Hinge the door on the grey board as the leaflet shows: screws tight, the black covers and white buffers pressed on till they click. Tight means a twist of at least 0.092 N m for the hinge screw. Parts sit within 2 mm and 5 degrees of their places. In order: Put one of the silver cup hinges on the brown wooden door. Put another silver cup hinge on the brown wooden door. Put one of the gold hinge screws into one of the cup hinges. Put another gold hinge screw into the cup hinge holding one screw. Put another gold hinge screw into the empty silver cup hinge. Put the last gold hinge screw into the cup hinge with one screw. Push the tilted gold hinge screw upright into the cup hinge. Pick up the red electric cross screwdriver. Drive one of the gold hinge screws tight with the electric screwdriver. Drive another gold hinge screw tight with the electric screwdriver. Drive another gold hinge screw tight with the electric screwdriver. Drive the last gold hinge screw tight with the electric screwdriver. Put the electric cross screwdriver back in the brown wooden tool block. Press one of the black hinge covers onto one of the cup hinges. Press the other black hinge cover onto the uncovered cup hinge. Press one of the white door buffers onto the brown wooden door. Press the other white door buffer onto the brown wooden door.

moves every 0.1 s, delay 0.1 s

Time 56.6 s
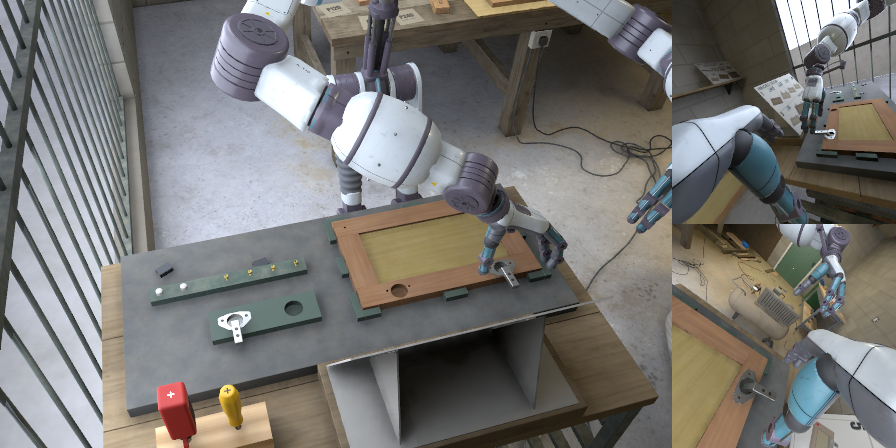C547 R590742447506598483599497516106t521496653i529622655m506624654e462647484 L657726468458590493559533574119t521514652i530370654m506370654e691703599

R464495493502499500500t500511500i500490500m500489500e469502507
R453501490t500511500i500489500m500488500e462508510
R447502487502499501500t500511500i500489500m500489500e459510512
R445502487502499501500t500511500i500489500m500489500e460511513
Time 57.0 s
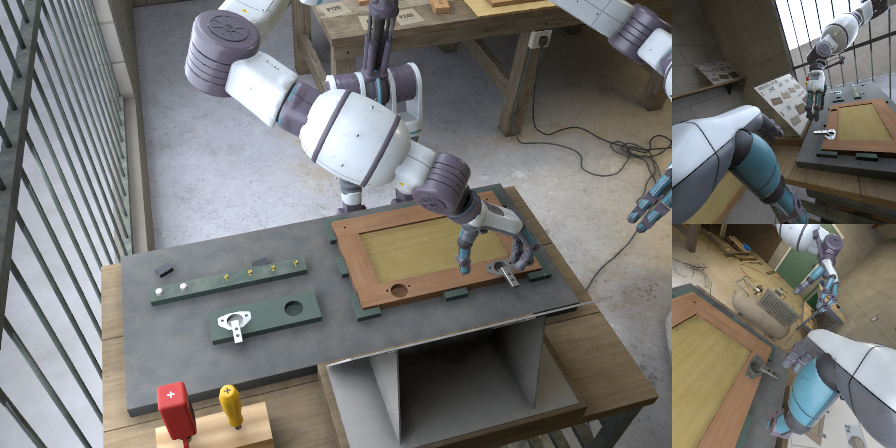C547 R571741443506599485598497517079t521510653i529608655m506610654e446649488 L657726468458590493559533573119t521514652i530370654m506370654e690702599

R446504488503499501500t500511500i500489500m500489500e463510513
R447502487502499502500t500510500i500489500m500489500e466508514
R447502487502499502500t500509500i500489500m500489500e468507515
R447503487502499501500t500508500i500489500m500489500e471506515
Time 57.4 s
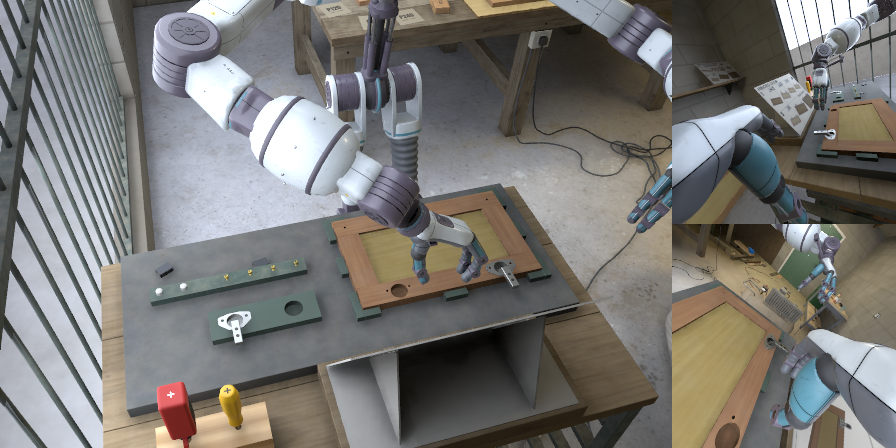C547 R544742437505599488598498519050t521523653i529593655m506595654e430653494 L657726469458590493559533574119t521514652i530370654m506370654e690703599

R446504488503499501500t500508500i500489500m500489500e473506515
R446503488502498501500t500508500i500495500m500489500e475505514
R447503487502499502500t500507500i501494500m500496500e477504514
R447503487503499502500t500502500m500496500e480504513
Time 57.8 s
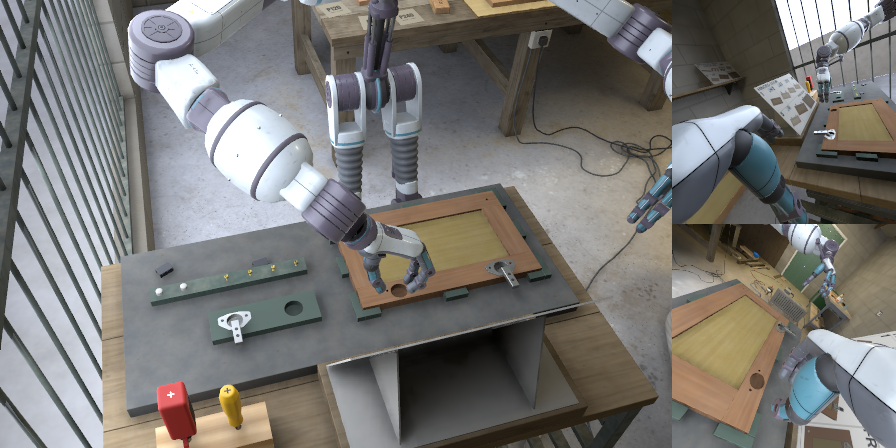C547 R523744433504600491598498521033t521531653i530585655m506584654e419656501 L657727469458590493559533574119t521514652i530370654m506370654e690703599

R447502487t500502500i500497500e482503512
R447503487502499501500t500503499i500497499m500497500e484503512
R446503487502499502500t500500501i499500500m500499500e486503510
R446503487502499502500t500501500i500499500e489502508
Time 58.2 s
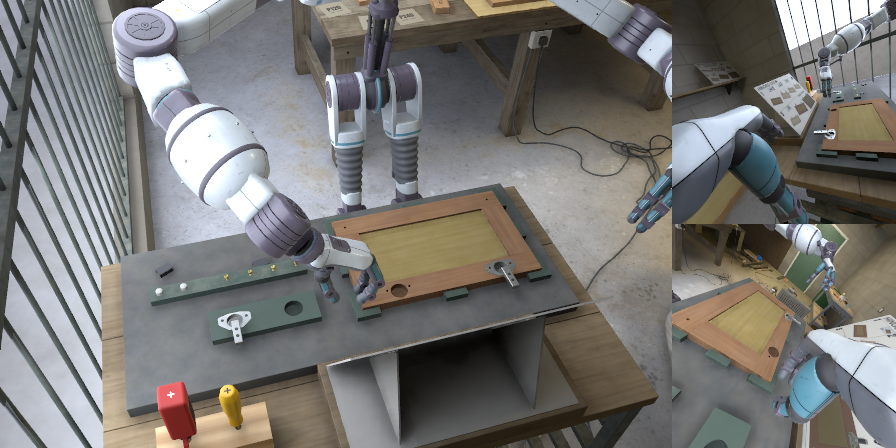C547 R500744427503600494597498523027t521534653i530581654m506582654e411657507 L657726469458590493559533573119t521514652i530370654m506370654e690703599

R446504488502499502500t500506499i500496499m500498499e491502507
R447501487502499501500t500501500i500501500m500501500e493502506
R447502487502499501500e495503504
R447505488502499502500i500503501m500501501e497503502
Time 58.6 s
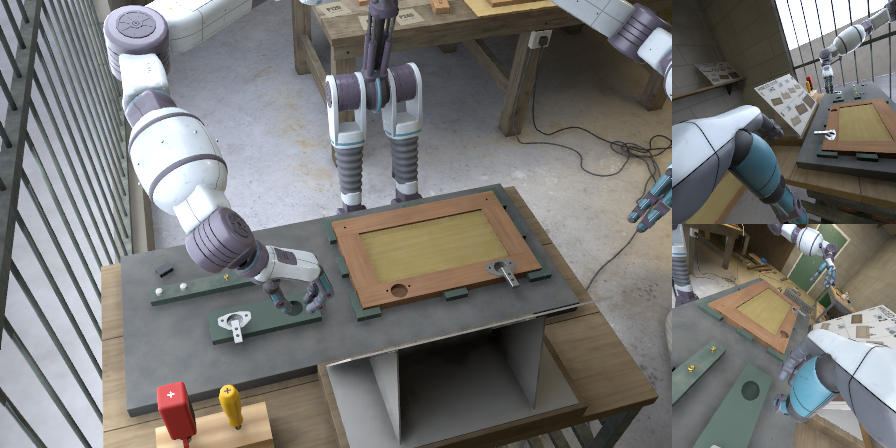C547 R476746422502600497597498524026t521535653i530581654m506582654e407659510 L657726469458590493559533574119t521514652i530370654m506370654e690703599

R448504487502499502500e500503500
R453503488502499502500e503503498
R461504491502499502500e504503497
R476508494
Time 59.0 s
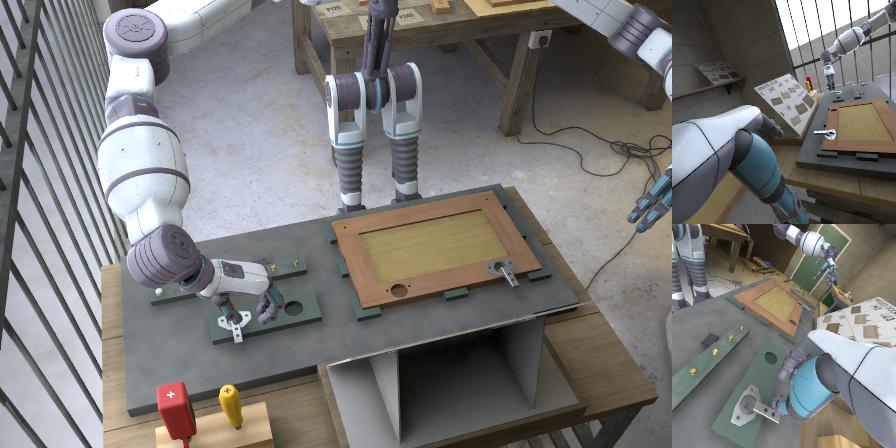C547 R455747418501600500597499526028t521534653i530582655m506582655e407660510 L657726468458590493559533574119t521514652i530370654m506370654e690703599

R490511497
R498507498
hold
R500500500
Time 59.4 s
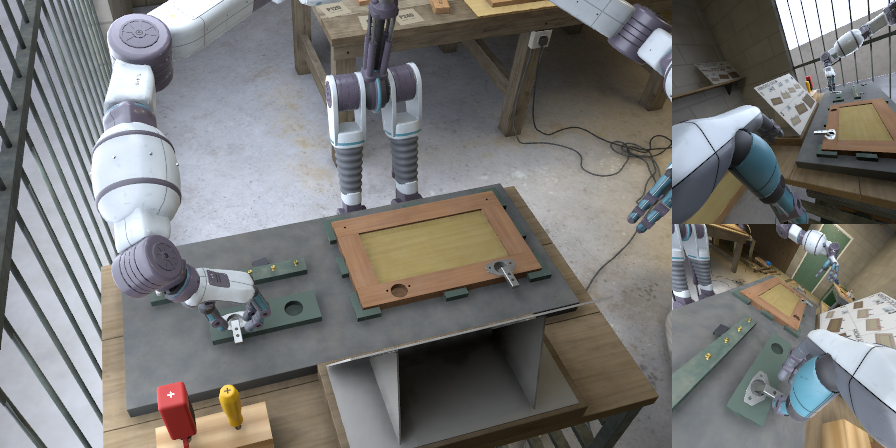C547 R452750417500600500597500526028t521534653i530582655m506582655e408662509 L657726468458590493559533574119t521514652i530370654m506370654e691703599

hold
R500501501
R500506501
R500511501
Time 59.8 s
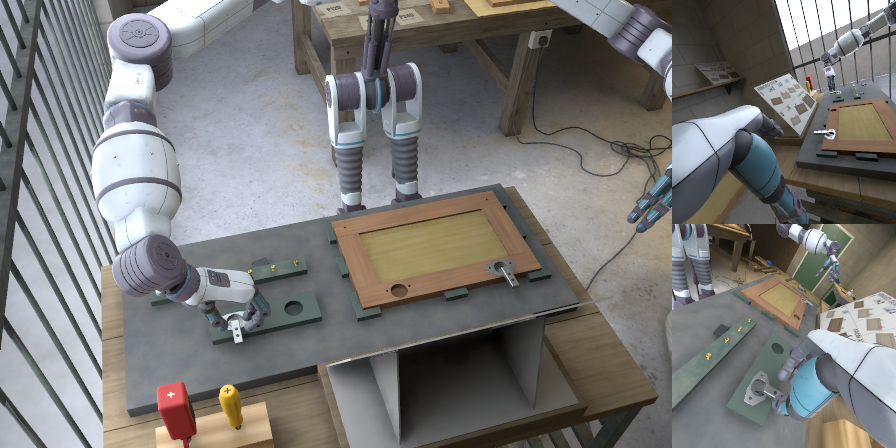C547 R452751417500600500597500526028t521534653i530582655m506582655e408662509 L657726469458590493559533574119t521514652i530370654m506370654e690703599

R500513500
R500512500
R500510500
R500507500
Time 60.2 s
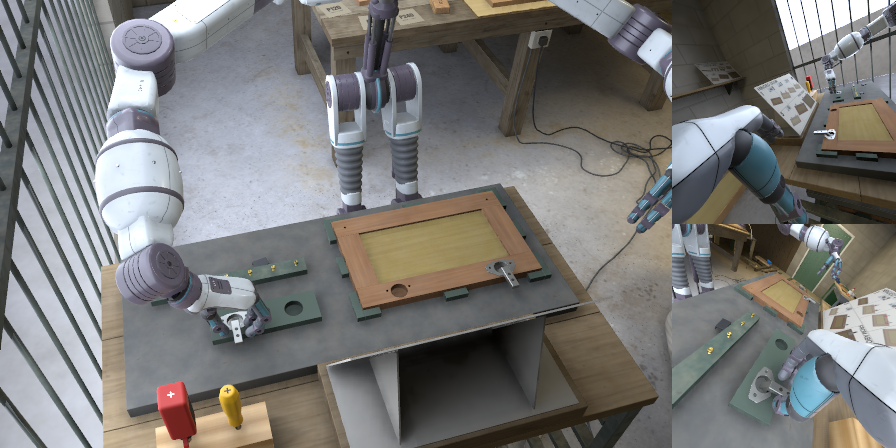C547 R452757418500600500597500526028t521534653i530582655m506582655e409665509 L657726468458590493559533574119t521514652i530370654m506370654e690703599

R500503500
hold
Rt500503500i500497500m500498500
Rt500506500i500494500m500495500
Ri500494500m500495500
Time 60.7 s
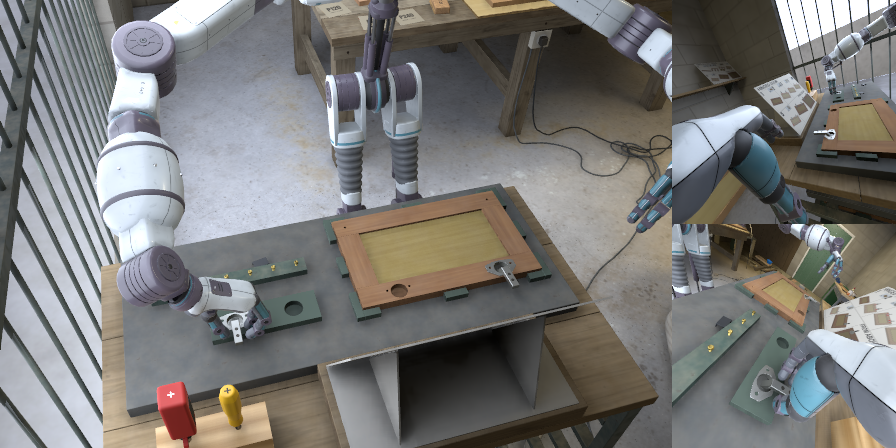C547 R452757418500600500597500526025t521535653i530581655m506581655e409665509 L657726469458590493559533574119t521514652i530370654m506370654e690703599

Rt500505500i500494500m500495500
Rt500505500i500494500m500495500
Rt500505500i500494500m500495500
Rt500501500i500498500m500494500
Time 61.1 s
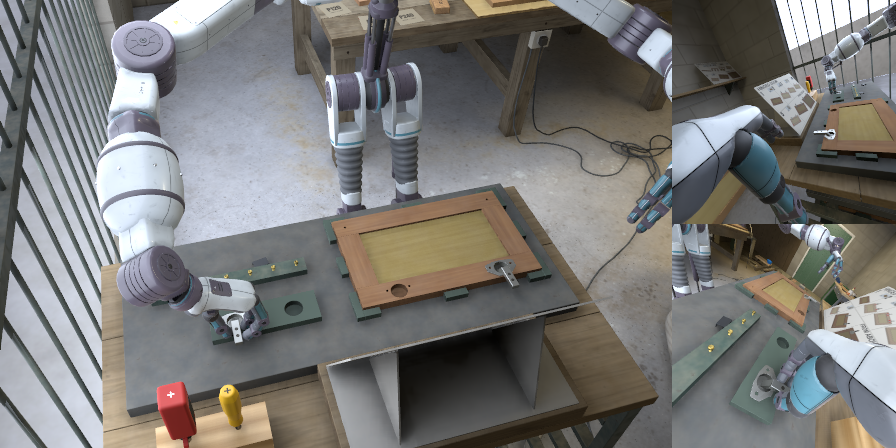C547 R452757418500600500597500526014t521540654i530574655m506575655e409665509 L657726469458590493559533574119t521514652i530370654m506370654e690703599

Rt500504499i500496499m500499499
Rt501508498i500494498m500499499
Rt501513496i500492497m500498498
hold
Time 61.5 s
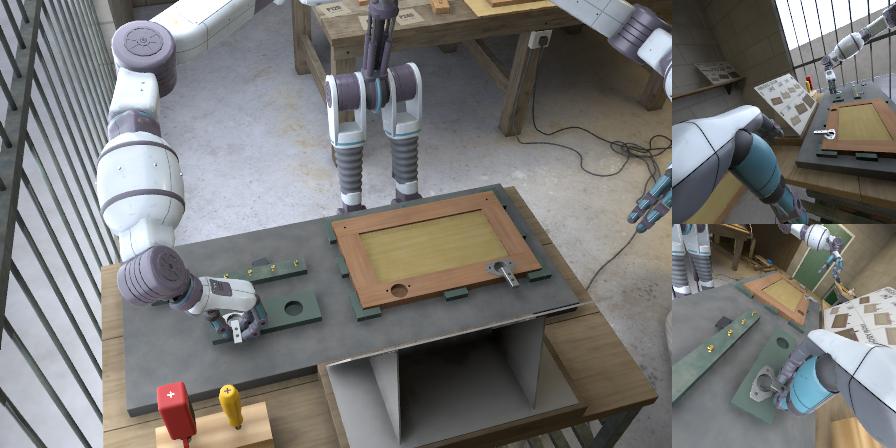C547 R452757418500600500597500526012t521541654i530573655m506574655e409665509 L657726469458590493559533574119t521514652i530370654m506370654e690703599

Rt501513496i500491497m500496498
hold
hold
R500499500
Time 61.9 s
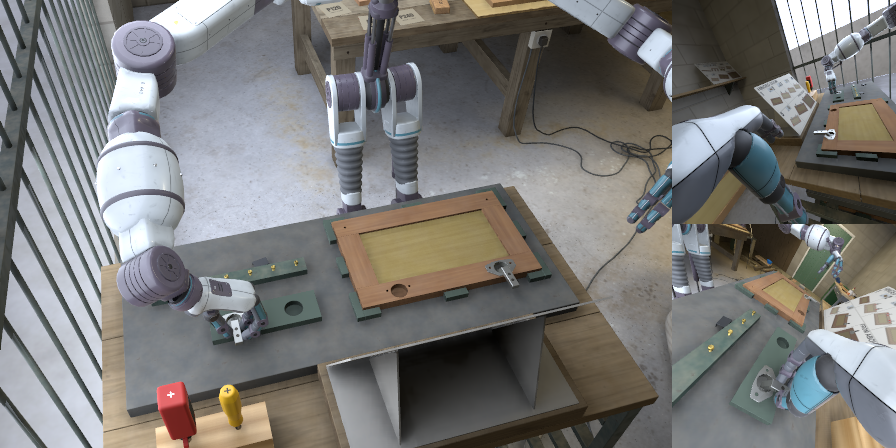C547 R452757418500600500597500526011t521541653i530573655m505574654e409665509 L657726469458590493559533574119t521514652i530370654m506370654e690703599

R500497500
R500495500
R500493500
R500491500
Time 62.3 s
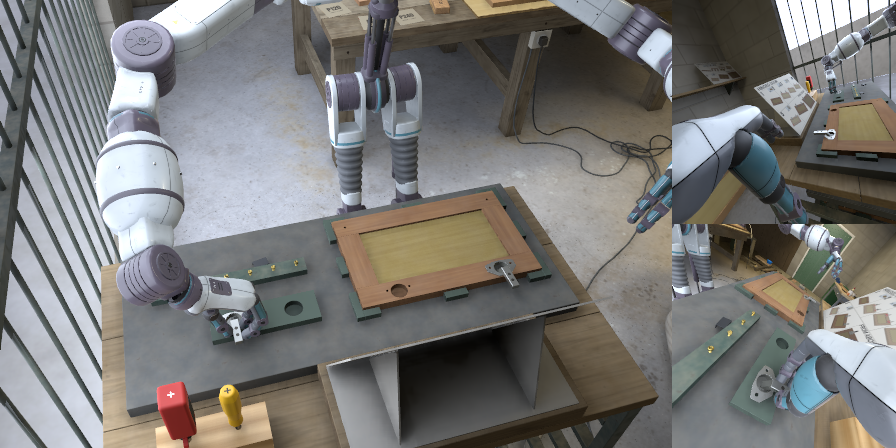C547 R452756418500600500597500526011t521541653i530573655m505574654e409665509 L657726468458590493559533574119t521514652i530370654m506370654e691703599

R500489500e499492500
R501487500
R505485501
R516487505499500500500
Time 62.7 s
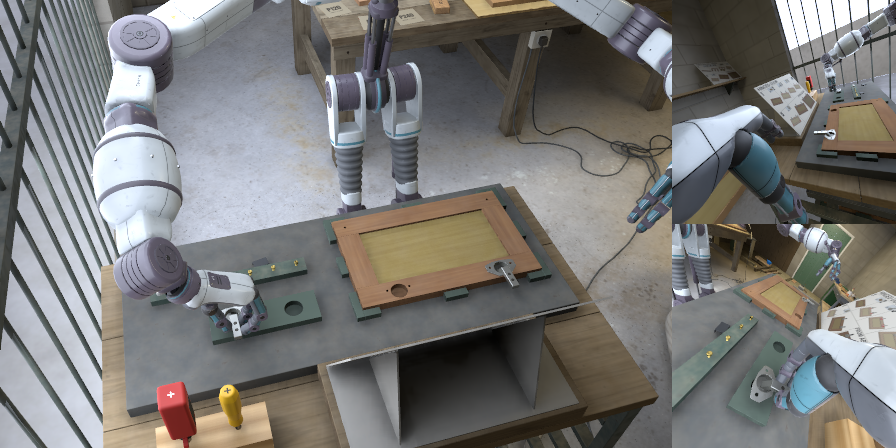C547 R452751418500600500597500526011t521541653i530573655m505574654e408662509 L657726468458590493559533573119t521514652i530370654m506370654e690703599

R528488507498500499500
R540493510497500499500e495493504
R547498512496500499500e497494502
R550499513496500499500e498497501
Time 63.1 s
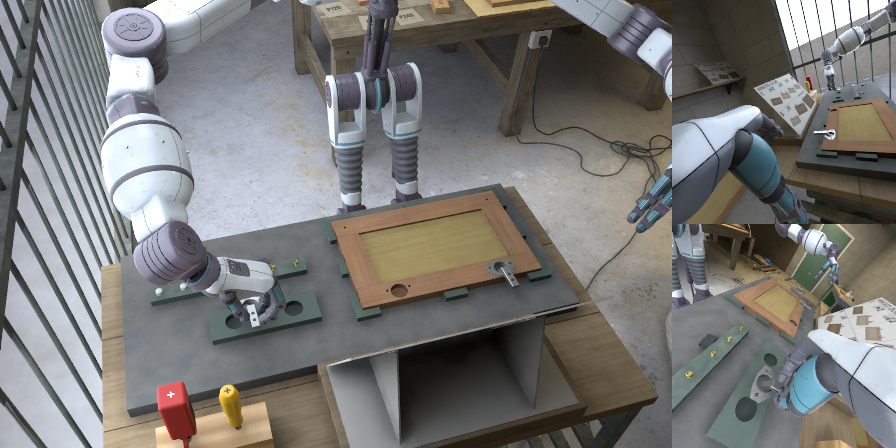C547 R466747421501600496597501526011t521541653i530573655m505574654e406659511 L657726469458590493559533574119t521514652i530370654m506370654e690703599

R550500513496500498500e500498499
R550500513496500498500e503499497
R549499512496500498500e505499496
R550499512496500498500e507499494
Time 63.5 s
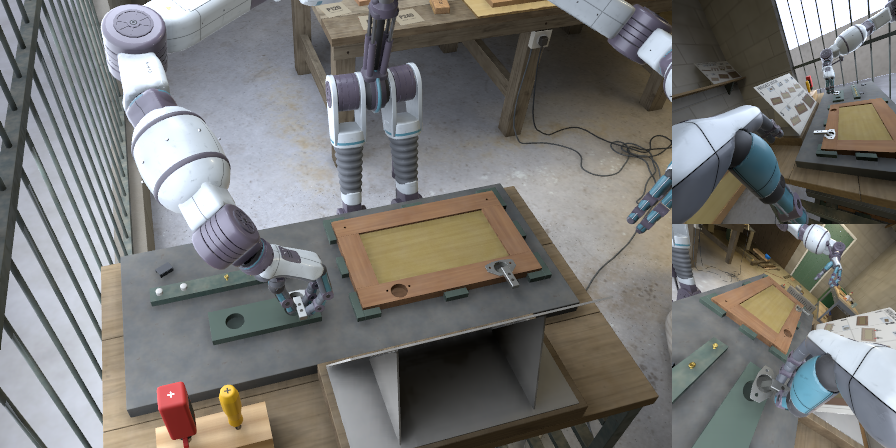C547 R488747426502599490597501526011t521541653i530573655m505574654e407658510 L657726468458590493559533574119t521514652i530370654m506370654e691703599

R550501513496500498500e509499493
R551500513495500498500e511499492
R550498512495500498500e513498491
R549501514496499498500e515499488
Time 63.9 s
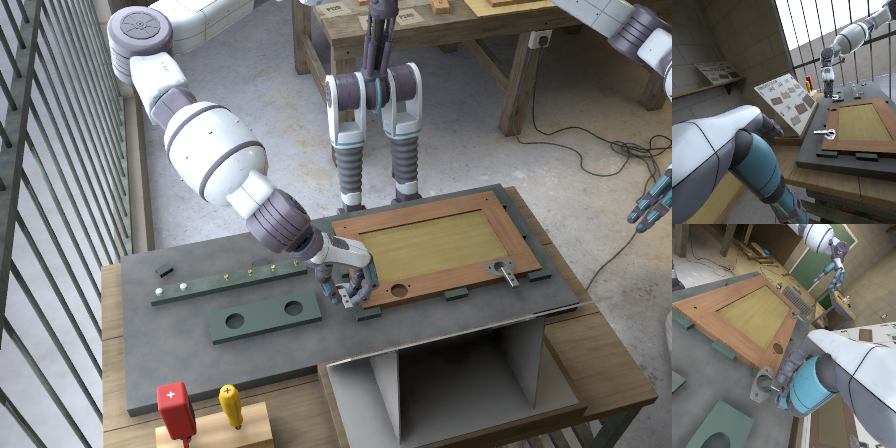C547 R510747431504598483597501526011t521541653i530573655m505574654e412657506 L657726468458590493559533573119t521514652i530370654m506370654e690702599

R547501513496499498500e516498487
R543500511497500498500e516498488
R535499508497500499500e515497491
R522504506498500499500e511501494
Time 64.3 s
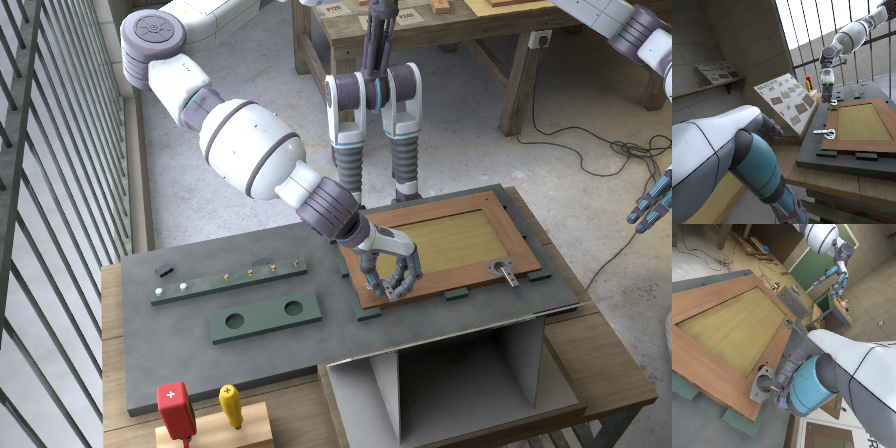C547 R530747435505597478597500526011t521542653i530573655m505574654e419656500 L657726468458590493559533574119t521514652i530370654m506370654e691703599

R512507503
R504507502
hold
hold
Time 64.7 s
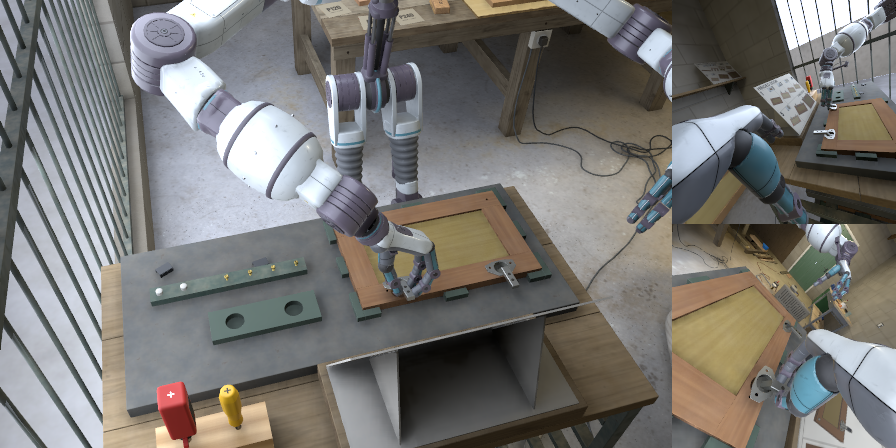C547 R535749437506597477597500526011t521542653i530573655m505574654e421657500 L657726469458590493559533574119t521514652i530370654m506370654e690703599

hold
R499502500500501499500
R499503500501502498500
R499504500501502498500
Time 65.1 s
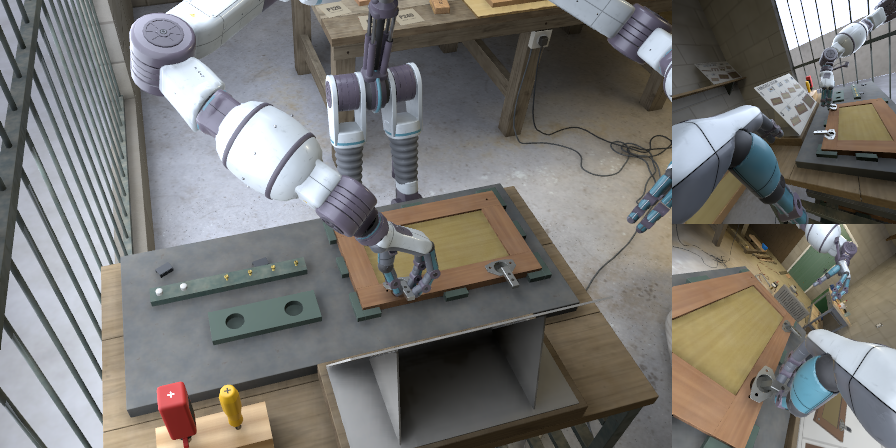C547 R535750437507597477597499525011t521541653i530573655m505574654e421658500 L657726469458590493559533574119t521514652i530370654m506370654e690703599

R499503500
R500503501
R500502501
R500502500502500501500
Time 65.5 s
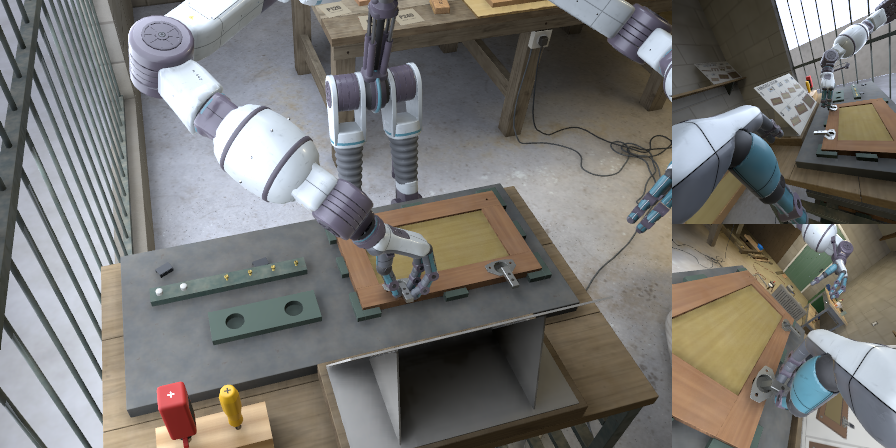C547 R535751437508597478597498524011t521542653i530573655m505574654e420659500 L657726469458590493559533574119t521514652i530370654m506370654e690703599

R500502498504500501500
R501504496508500502500
R501505496511500503500
R502506495511500504500
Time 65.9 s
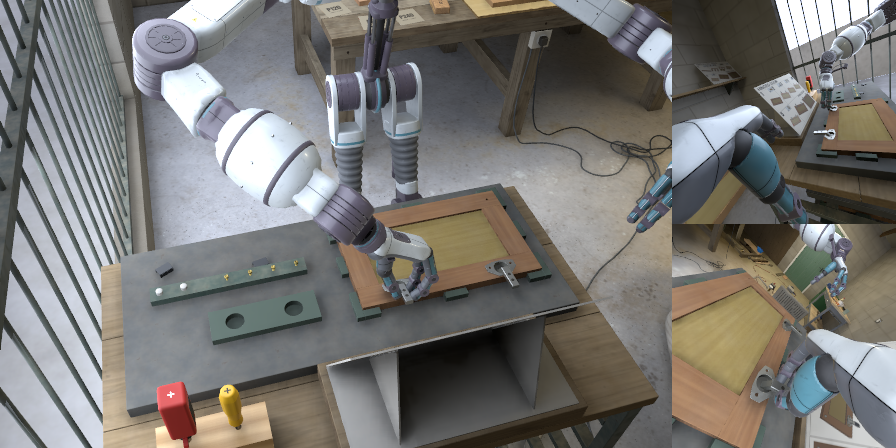C547 R535752436506599486597498523011t521542653i530573655m505574654e425661498 L657726469458590493559533574119t521514652i530370654m506370654e690703599

R502506495510500503500e520503489
R501504498507500502500t502512497i499490497m501495498
R500500499502500501500
hold
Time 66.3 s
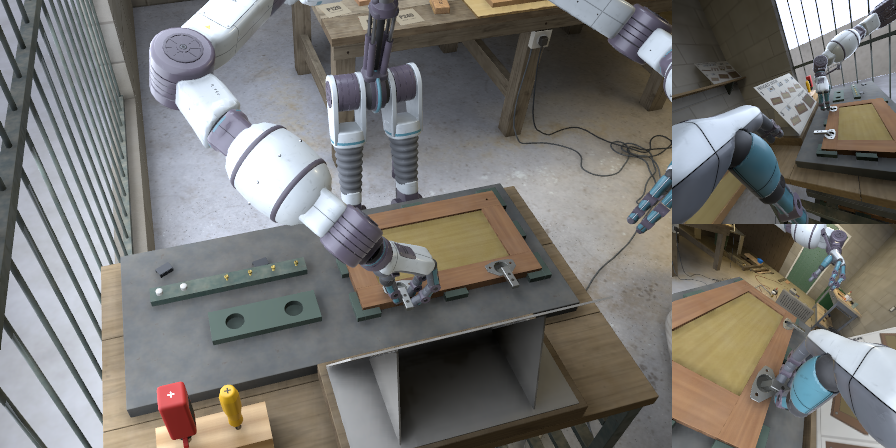C547 R535755435502600499597498523011t521541653i530572655m506574654e430661495 L657727468458590493559533574119t521514652i530370654m506370654e690703599

hold
R500502499502500500500
R501504499504500501500
R501505499
